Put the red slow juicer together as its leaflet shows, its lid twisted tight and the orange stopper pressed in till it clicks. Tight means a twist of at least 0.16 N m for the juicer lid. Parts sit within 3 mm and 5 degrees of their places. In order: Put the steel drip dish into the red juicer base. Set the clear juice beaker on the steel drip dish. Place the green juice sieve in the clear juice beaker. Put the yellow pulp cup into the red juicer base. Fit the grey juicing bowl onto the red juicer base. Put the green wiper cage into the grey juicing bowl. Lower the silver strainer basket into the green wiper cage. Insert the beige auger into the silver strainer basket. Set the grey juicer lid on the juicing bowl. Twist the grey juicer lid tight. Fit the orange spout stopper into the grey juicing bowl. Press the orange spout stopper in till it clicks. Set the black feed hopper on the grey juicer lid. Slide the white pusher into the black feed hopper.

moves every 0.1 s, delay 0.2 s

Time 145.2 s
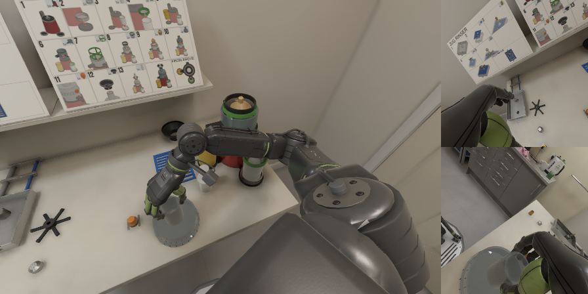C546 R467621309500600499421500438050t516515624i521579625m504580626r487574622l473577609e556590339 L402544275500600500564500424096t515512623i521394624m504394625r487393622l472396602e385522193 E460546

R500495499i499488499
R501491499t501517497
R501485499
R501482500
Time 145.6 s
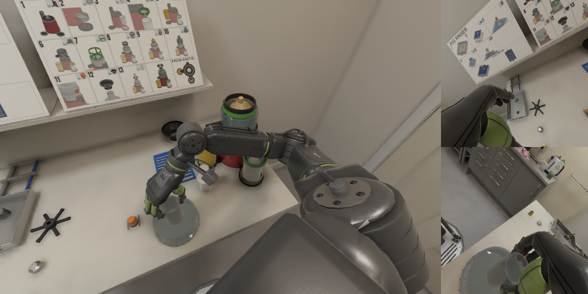C546 R467620309501600499421500438049t515514625i521578625m504579626r487572622l473574609e556590339 L402544275500600500564500424096t515512623i521394624m504394625r487393622l472396602e385522193 E460546

R501481499
R500485499
hold
hold
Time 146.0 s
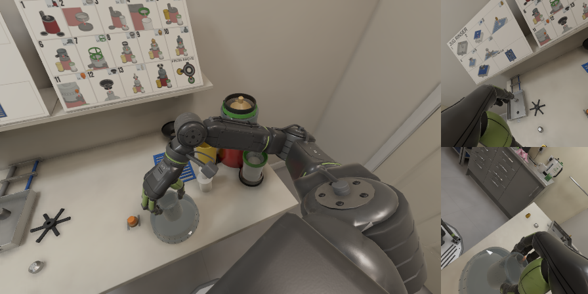C546 R467612309500600499421500438049t516514624i521578625m504579626r487572622l473574609e554587341 L402544275500600500564500424096t515512623i521394624m504394625r487393622l472396602e385522193 E460546

hold
R504490502500501500500
R506479506500503501500
R509470510500504501500
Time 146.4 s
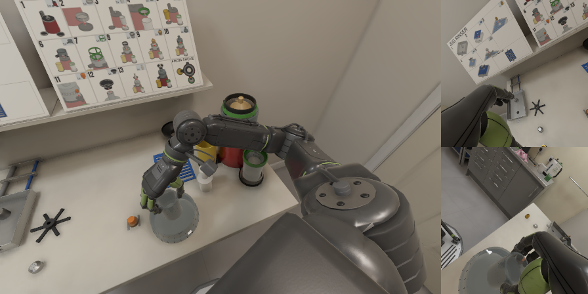C546 R467611309501600499421500438049t516514624i521578625m504579626r487572622l473574609e554587341 L402544275500600500564500424096t515512623i521394624m504394625r487393622l472396602e385522193 E460546

R511463513499505500500
R513459517500507500500
R515458520500507500500e510476506
R517457522500507500500e513475505
